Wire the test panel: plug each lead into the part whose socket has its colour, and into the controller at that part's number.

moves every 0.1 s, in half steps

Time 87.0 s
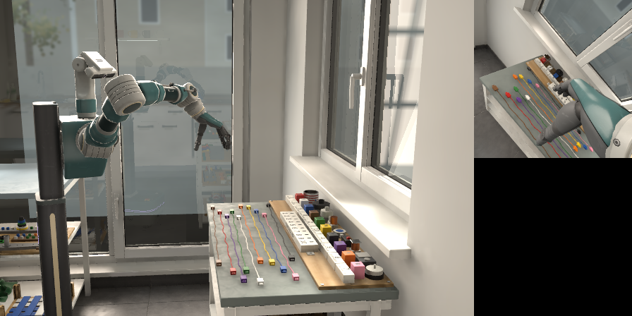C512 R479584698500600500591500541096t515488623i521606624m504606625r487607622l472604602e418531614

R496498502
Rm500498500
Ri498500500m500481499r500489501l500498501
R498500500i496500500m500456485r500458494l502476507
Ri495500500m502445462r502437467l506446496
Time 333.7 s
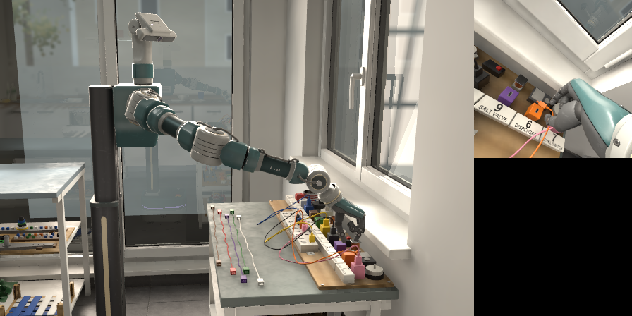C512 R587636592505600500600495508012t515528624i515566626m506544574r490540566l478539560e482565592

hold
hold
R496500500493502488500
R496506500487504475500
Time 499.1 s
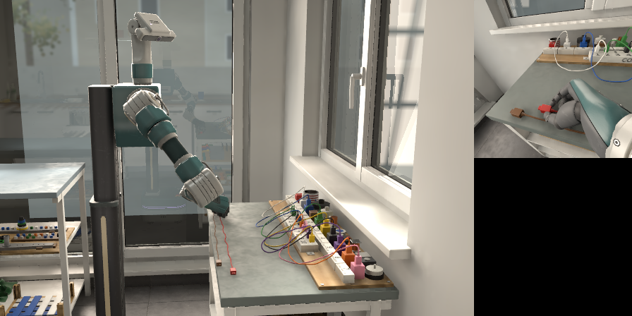C512 R486660727499575566600497504005t518532625i516560626m506544574r490540566l479539559e476603618

Rt499514495i502487495l501500497
Rt499513496i502488496m500500497r500500497l501500497
Rt498513496i502487496m500500497r500500497l501501498
Rm500500497r500500497l501500498
Rm500500497r500500497l500500498
hold
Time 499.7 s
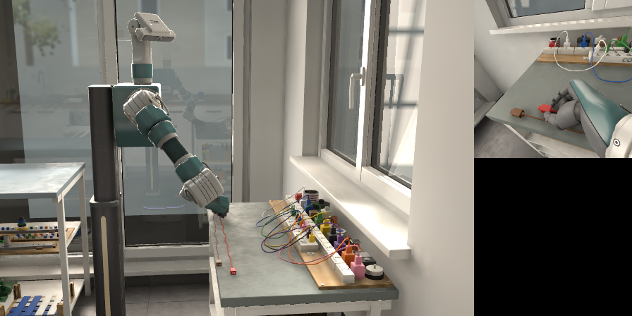C512 R486660727500575566600497504004t518533624i516559626m506544568r490540560l479539555e476603618

Rm500500497r500501497l500500498
R500488500t499515495i503486495m500500497l500501498
R500464500t499516495i503485494m500500497r500501498l500501498
R504432496496502500500t500514496i502487495m500500497r500501498e524472493
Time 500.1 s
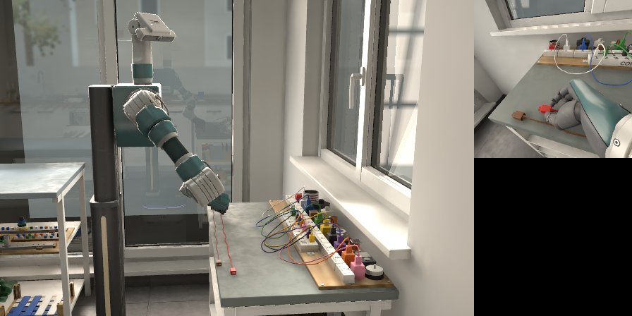C512 R486655727500575566600497504004t516533624i517559625m507544565r490541558l479540552e477602617

R507410490488500499500t500509497i500492497l500501499e540456494
R519406479476498497500t500508498i500493498m500501499r499501499e550442495
R532416466468498498500t501510497i501491497m500501499r499501499l500501499e552432497
R546434457462500498500t501511497i502489497e552426495
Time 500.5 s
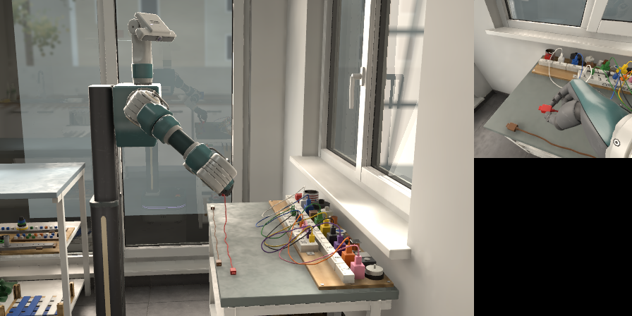C512 R492637721501586552600496505005t516533624i516560625m507545563r490542556l478542551e486591616

R556452455460498498500t501513496i502487495r500501499e544426496
R560468455462498498500t501514496i502486495e536430496
R562478457462498496500t501513496i502487496
R564484460462500496500t501508498i501493498
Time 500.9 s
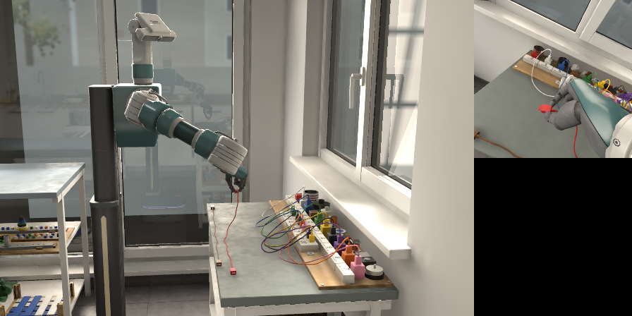C512 R505630710502597526600496507005t516533624i516560625m507545563r490543556l478542551e495576616

R564488464460500496500t501507498r500500501
R564492466460498498500m500500501l500500501
R566494466462498498500e521456517
R568496466462500496500e521458521
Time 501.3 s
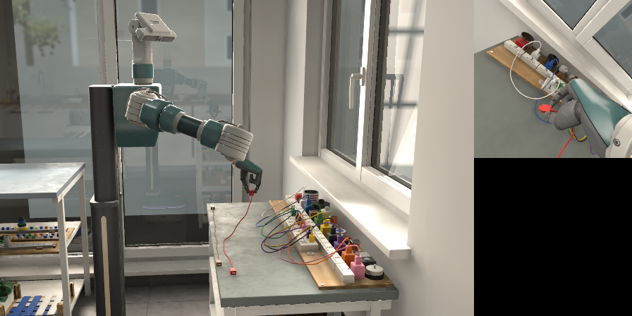C512 R520629701503600498600498509005t517533624i515560626m507545563r490543557l478542552e499567619

R568500468462500496500t501508498e519466525
R572502470462498496500e518472529
R576504470462498496500t501507498e518474533
R582510469462500496500t500509497i501491497l501500500
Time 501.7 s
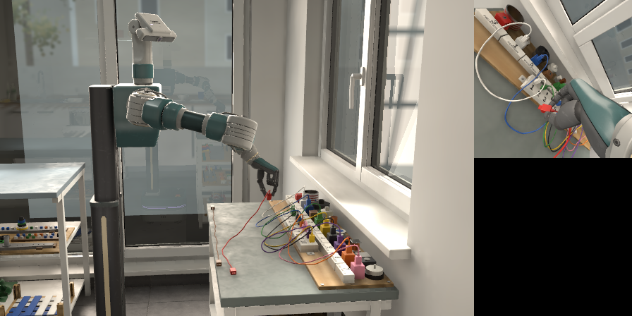C512 R536630693504595470599499511005t517533624i516560626m507545563r490543557l478542552e503560625

R591516471462500496500t501510497i502490497
R593524473470498498500t501512496i502488496r500500499
R587536477484498499500t501513496i502487495m500500499l500500499e506508528
R565546484t501515496i502485495e501518520
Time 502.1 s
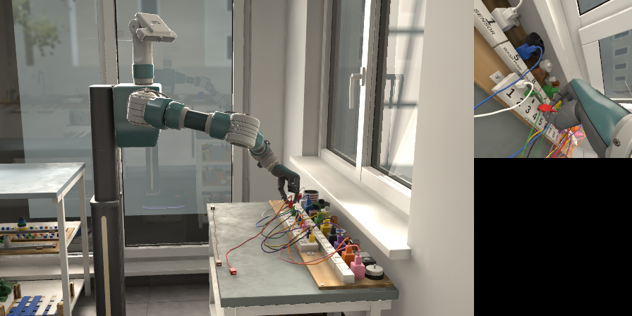C512 R554635687505589454599500511004t518533624i516560625m507545563r490543556l478542551e506560633

R538550494t501515495e499526518
R514540501t501516495
R502520502t500513496i502487496
Rt500508498i501491497r500501500
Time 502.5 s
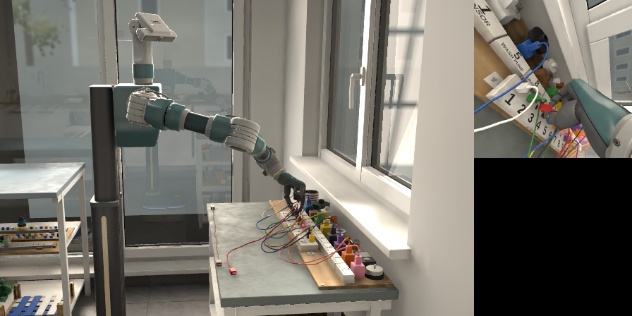C512 R559643686505588454599500511004t518533624i516560626m507545563r490543556l478542551e505564635

Rt500506499i501493498
Rm500500501r500500501l501500501
R498500506494500498500t500507498
R496504508484502497500m500499502
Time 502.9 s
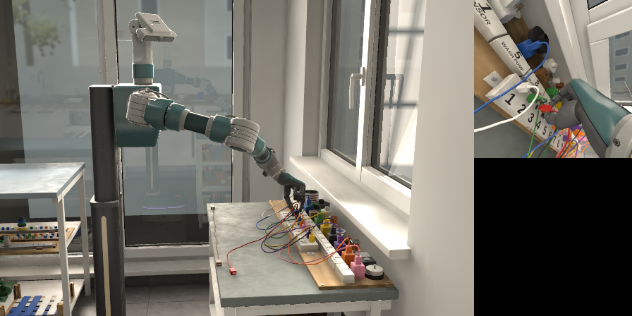C512 R559643686506587451599500511005t517532625i516560626m507545563r490543557l479542552e505564636

R495508510478502497500
R497512510480502499500
R496510506486500499500
R498506502
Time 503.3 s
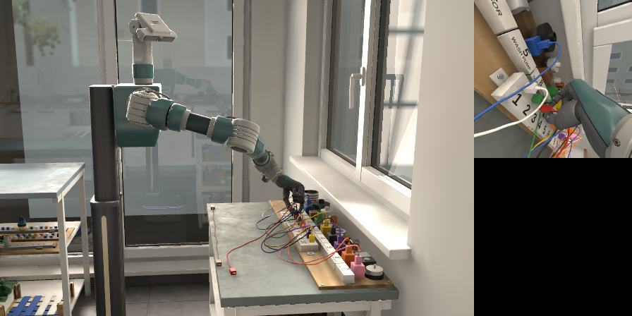C512 R559645687506580441599500511005t517532625i516560626m507544565r490543557l479542552e506566644

Rt501508498r500500501l500499501
Rt501509497i501492497
Rt502511497i501490497m500501499r500500499l500500499
Rt502512496i502489496
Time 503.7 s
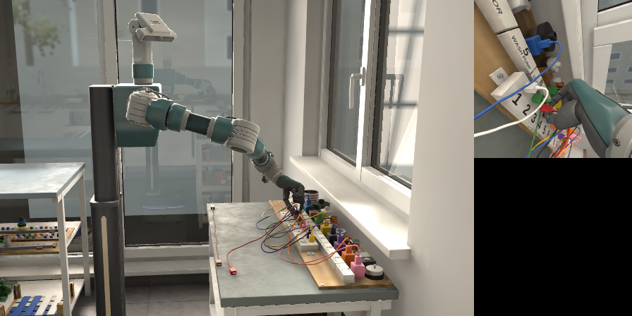C512 R559645687506580441599500511005t517533624i516560625m507545564r490543557l478541552e506566644

Rt502513496i502487496
R496502502504500500500t503516495i503484494m500500499
R496502502516500501500t503517494i503483494
R498502502528500504500
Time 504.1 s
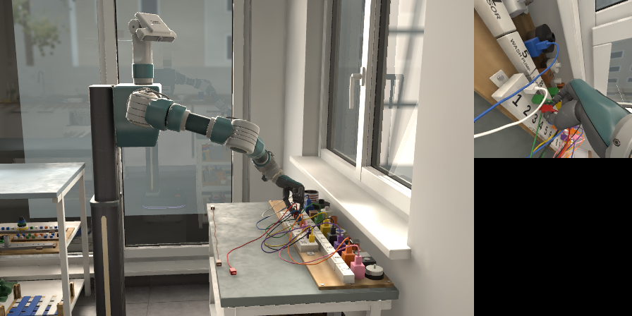C512 R559645687506584447599499511004t517533624i516560625m507545563r490543556l478541551e506566642

R498502500536500504500e493496448
R496502502536500504500
R498500502536500504500t500516495
R498500500536500504500
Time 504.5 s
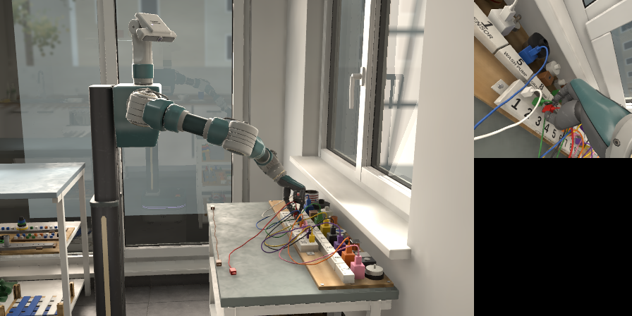C512 R559646688504594467599500510004t518534624i516560625m507545563r490543556l478541551e504566631

R498500498536500502500
R496500496536500502500
R496502498536500504500
R498502498532500504500e482504461
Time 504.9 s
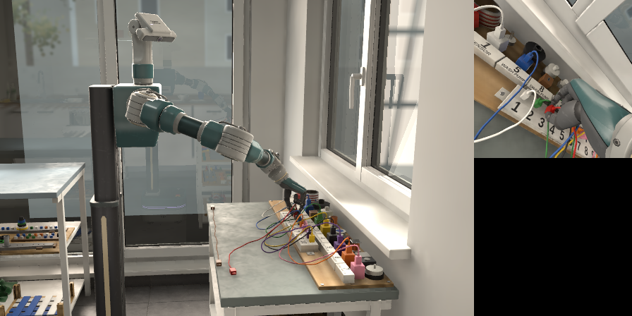C512 R559646688502600495600499510004t515534624i516560625m507545563r490543556l478541551e500568620

R498500500518500501500
R498500500
hold
Rt501514496i502485495r499501499
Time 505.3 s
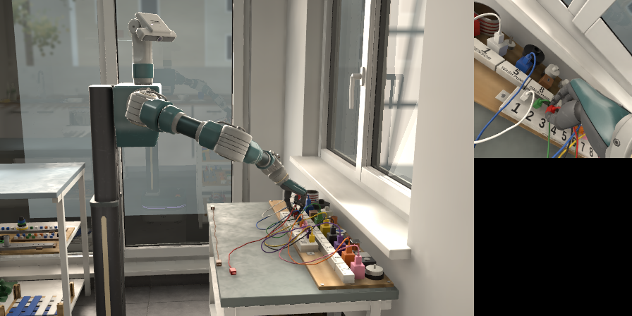C512 R559646688502600500600498510004t515533624i516560625m507545563r490543556l478541551e498568617

Rt502516495i503484494
Rt501513496i502487495
Rt501508498i501492498
Ri501491498
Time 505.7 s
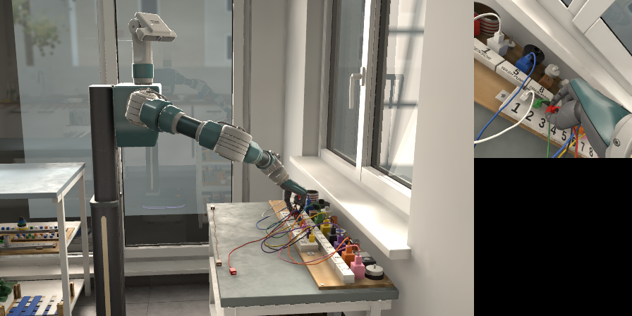C512 R559646688502600500600498510005t515533624i515560626m507545563r490543556l478542551e498568617

Rt501512496i502488496
R498500500t502515496i503485495
R498502498500502500500t502517495i503483494
R498504500500508500500t503519494i503481493
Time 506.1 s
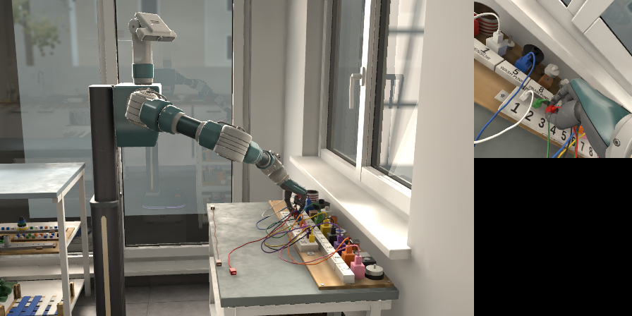C512 R559646687502600500600498509004t514533624i516560626m507545563r490543556l478542551e498568617

R498506500500510500500t503521493i503479492
R498506500500510500500
R496506500500504498500
R494508500500496498500
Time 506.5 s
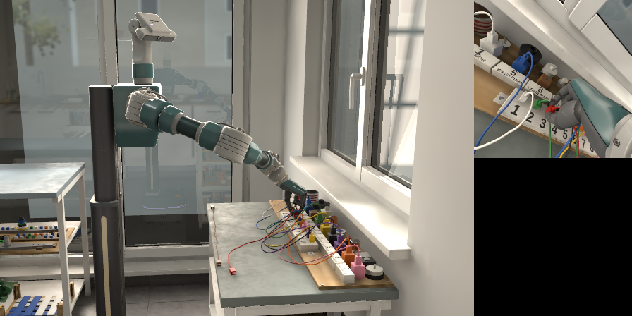C512 R559646688503600501600497504004t514533624i516559626m507545563r490543556l478542551e498569617

R496508498500500500500
R498508498500514502500
R498510500
R496510500498502500500
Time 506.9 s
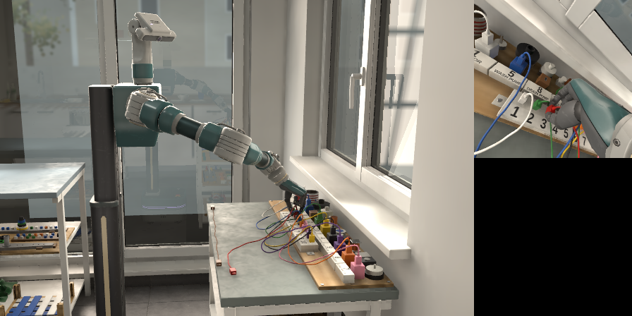C512 R559647688502600501600498499004t514534624i516559626m507545563r490543556l478542551e498569618

R494510498498496500500
R496510498500494500500
R496510498
hold
